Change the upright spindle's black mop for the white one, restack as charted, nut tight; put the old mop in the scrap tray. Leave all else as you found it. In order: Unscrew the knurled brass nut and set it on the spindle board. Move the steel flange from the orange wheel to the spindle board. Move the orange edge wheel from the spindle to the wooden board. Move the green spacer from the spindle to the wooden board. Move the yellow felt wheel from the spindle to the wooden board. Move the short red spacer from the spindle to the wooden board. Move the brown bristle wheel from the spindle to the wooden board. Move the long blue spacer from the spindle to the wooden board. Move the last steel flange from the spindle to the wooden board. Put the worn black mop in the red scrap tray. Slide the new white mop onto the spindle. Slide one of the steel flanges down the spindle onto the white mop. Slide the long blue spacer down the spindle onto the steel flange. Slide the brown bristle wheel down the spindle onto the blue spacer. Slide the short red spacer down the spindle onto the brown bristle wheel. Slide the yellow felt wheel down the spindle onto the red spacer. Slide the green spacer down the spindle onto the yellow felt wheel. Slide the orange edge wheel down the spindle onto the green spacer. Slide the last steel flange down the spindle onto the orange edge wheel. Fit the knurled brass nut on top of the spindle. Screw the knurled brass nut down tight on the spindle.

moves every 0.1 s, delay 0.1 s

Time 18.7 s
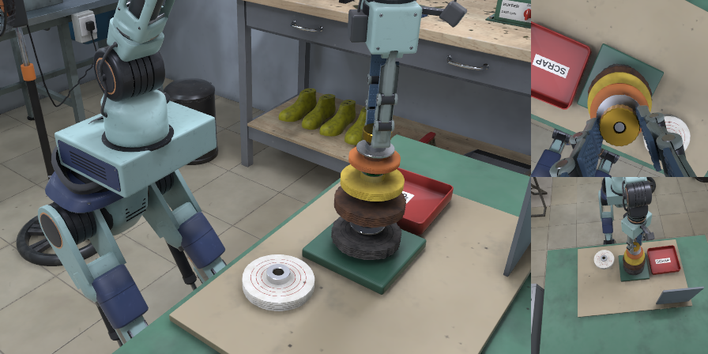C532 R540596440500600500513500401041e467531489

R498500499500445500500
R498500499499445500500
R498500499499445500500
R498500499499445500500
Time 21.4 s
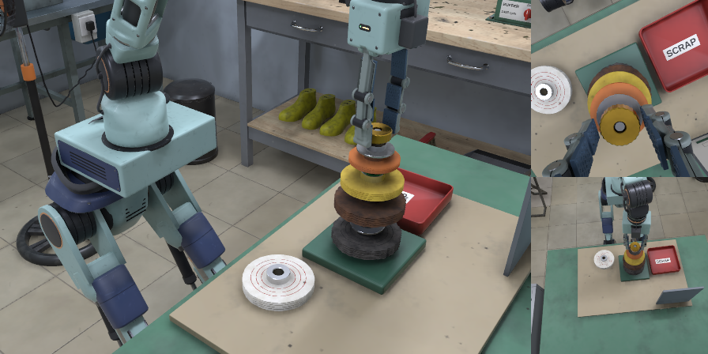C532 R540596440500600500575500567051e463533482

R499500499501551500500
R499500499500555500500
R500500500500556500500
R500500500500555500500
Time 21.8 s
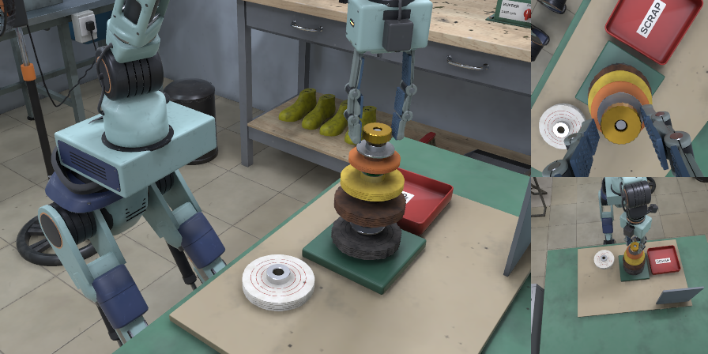C532 R539596439500600500600500504051e464532484

R500500500500555500500
R500499500501555500500
R500499500501555500500
R500500500501555501500
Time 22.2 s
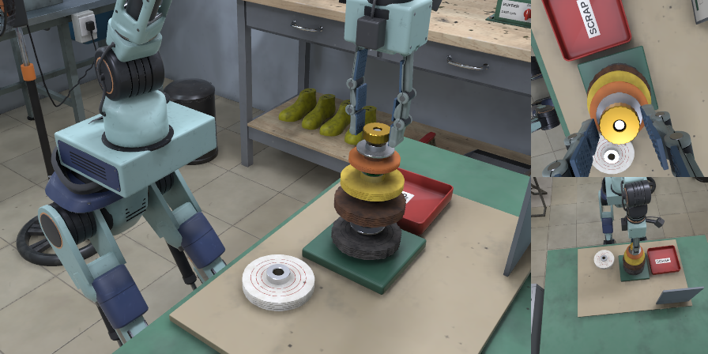C532 R540595440501600500570500429051e466531488

R500501501500554501500
R500501500500555500500
R500500500500555500500
R500500500501555500500
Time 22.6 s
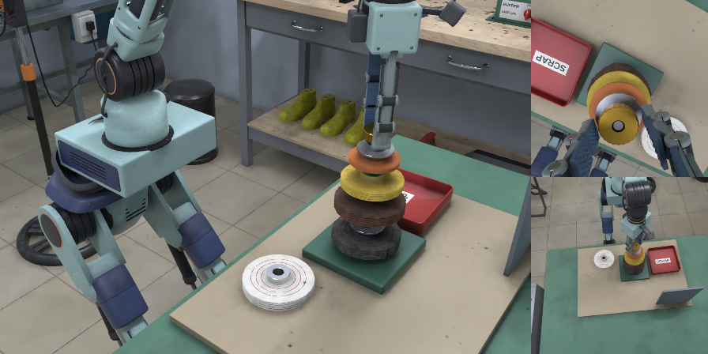C532 R539596439500600500495500400051e468531491

R500500500501555500500
R500500500500555500500
R500500500500555500500
R500500500501555500500
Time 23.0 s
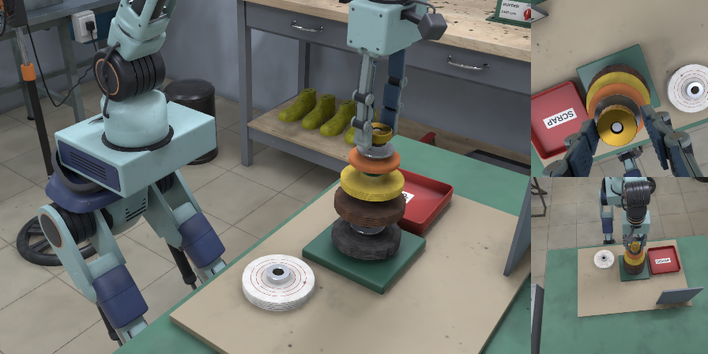C532 R539596439500600500423500437051e470530493

R500500499501554500500
R500500500500555500500
R500500500500556501500
R500500500500555500500
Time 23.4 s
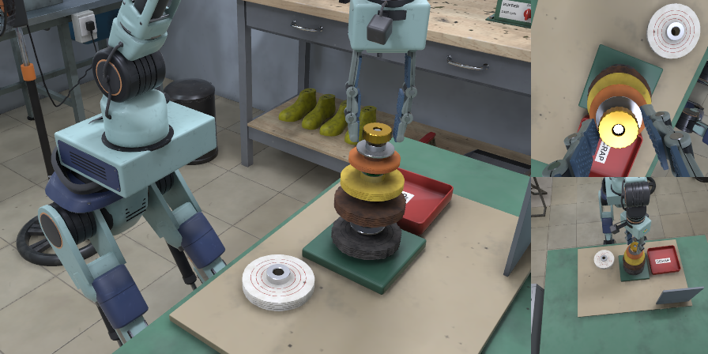C532 R539596439500600500401500515051e472530496

R501500500501555500500
R500500501501555500500
R500500500500554500500
R500500500500555500500
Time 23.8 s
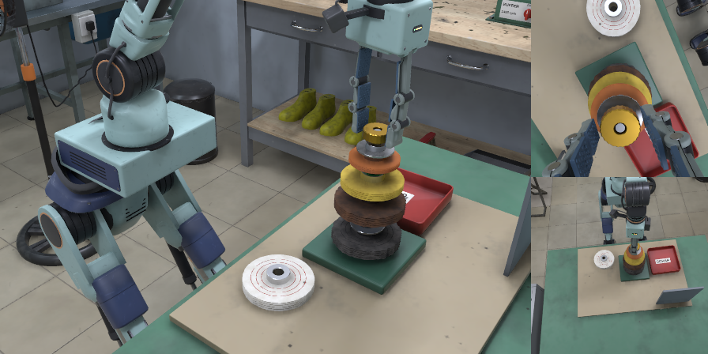C532 R540595439500600500444500583051e474531498

R500500500500555500500
R500501500501555501500
R500500500501540500500
R500500500500519500500
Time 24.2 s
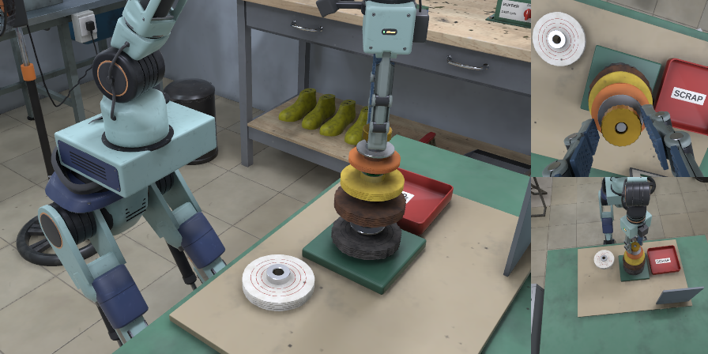C532 R539596440500600500523500597051e476531500

hold
hold
R500500500500499500460
R500500500500500500460
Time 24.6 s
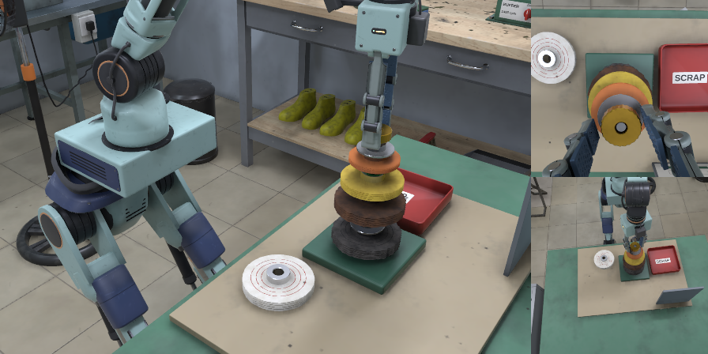C532 R539596440500600500539500592051e477531501

R500500500500500500460
R500500499500500500460
R500500498500500500490
R500500498499500500490
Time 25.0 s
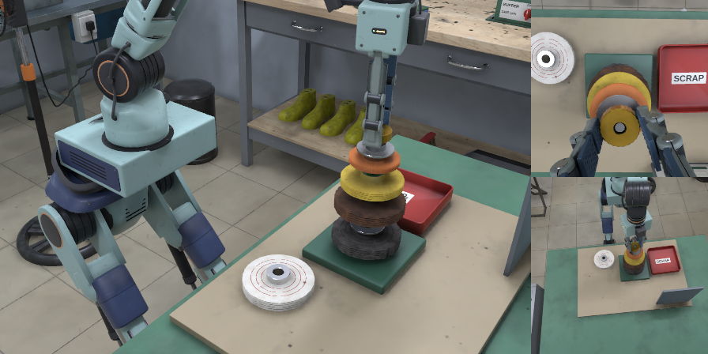C532 R540596440500600500539499592041e477531501

R500500498499500500490
hold
hold
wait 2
R500500498499477500500
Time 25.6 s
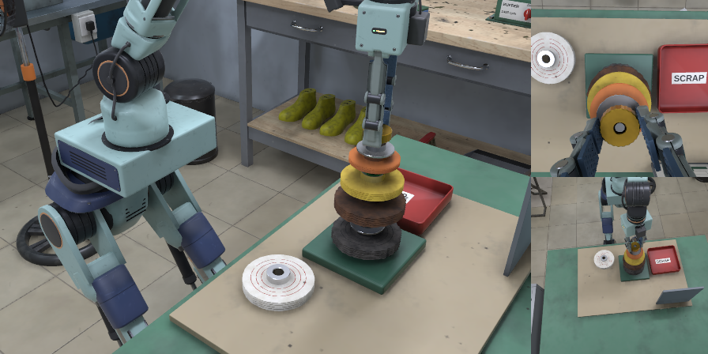C532 R540596440500600500539500592040e477531501

R500500498499454500500
R500500498499445500500
R500500499499445500500
R500500499499444499500
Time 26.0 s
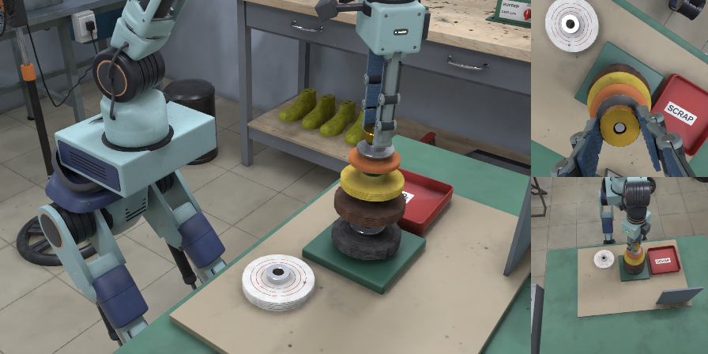C532 R540595440500600501476499597040e475531499

R500500499499445499500
R500500499499445499500
R500500499499445499500
R500500500499445499500
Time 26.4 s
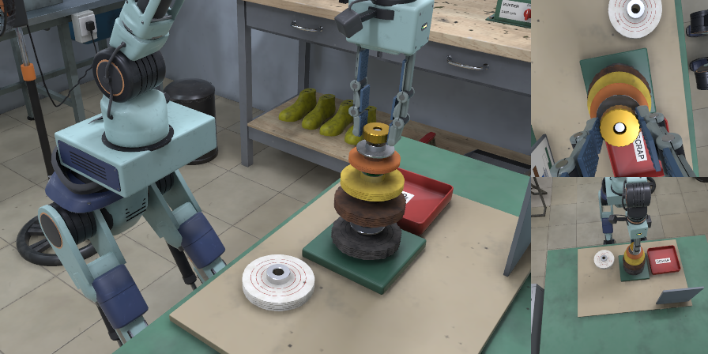C532 R540595440499600501412499547040e474531497

R500500500499445499500
R499500500500445499500
R499500500500445499500
R499500500500445499500
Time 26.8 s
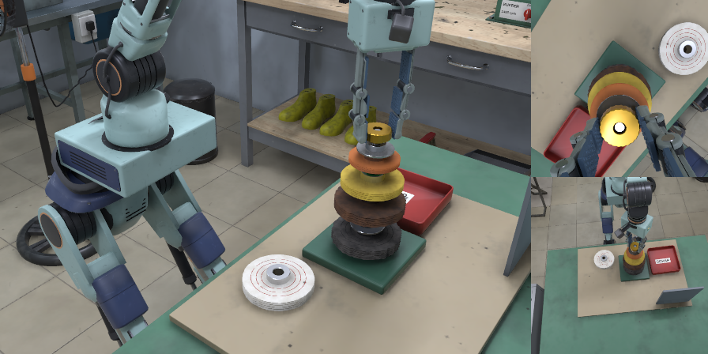C532 R540595440499600499406499466040e472531495

R499500500500445500500
R499500500501445500500
R498500500500445500500
R498500500500446500500
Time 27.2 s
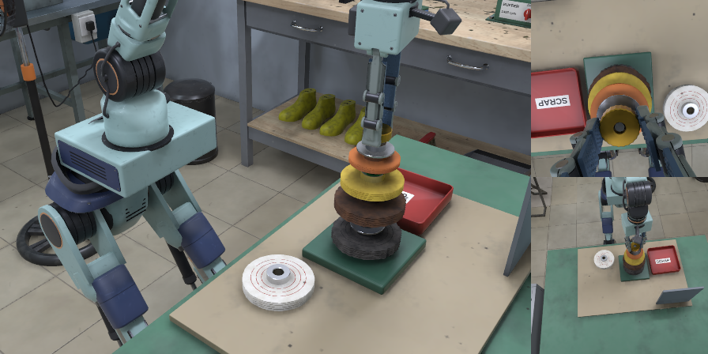C532 R540595440500600500462500408040e469531492

R498500500500446500500
R498500500500445500500e494502490
R498500499499445500500
R498500499499445500500
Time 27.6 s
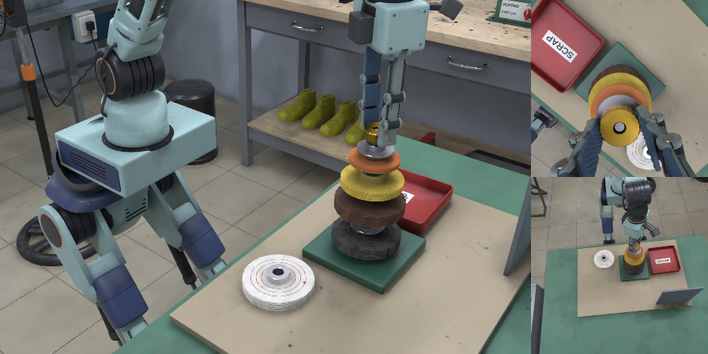C532 R540595440501600500542500409040e467531489

R498500499499445500500
R498500499499445500500
R498500499499445500500
R498500498499445499500
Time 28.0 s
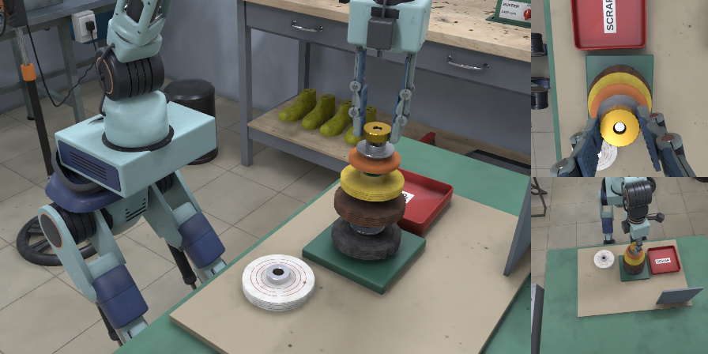C532 R540595440500600500595500469040e466532486

R498500498499445499500
R498500498499445499500
R498500498500449499500
R498500498500468500500
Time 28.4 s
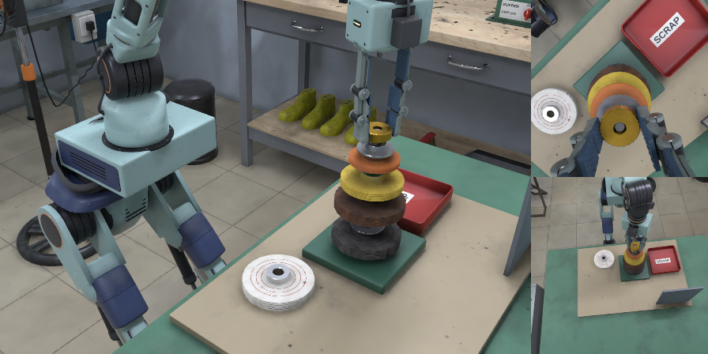C532 R540595440500600500587500549040e464532483

R499500498500488500500
hold
hold
R500500500500500500500
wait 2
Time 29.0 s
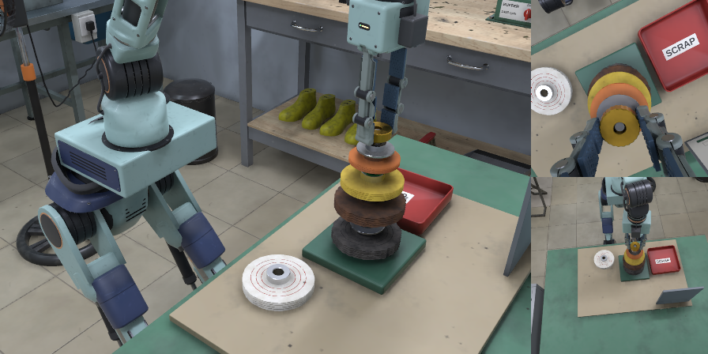C532 R540595440500600500576500566040e463533482

hold
R500500499500500500510
hold
hold
hold
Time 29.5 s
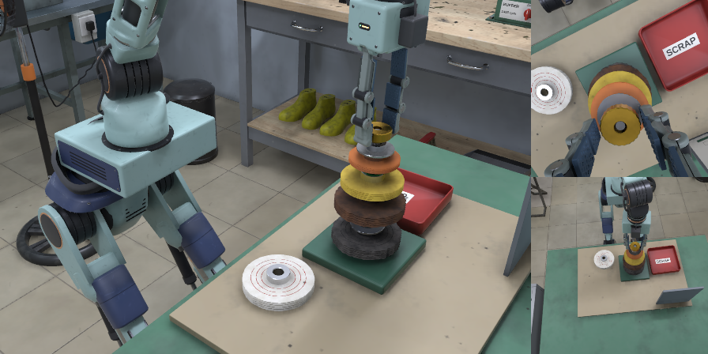C532 R540595440500600500575500566051e463533482

R500500501500502500500
R499500500500520500500
R499500499501541500500
R499500499501552500500
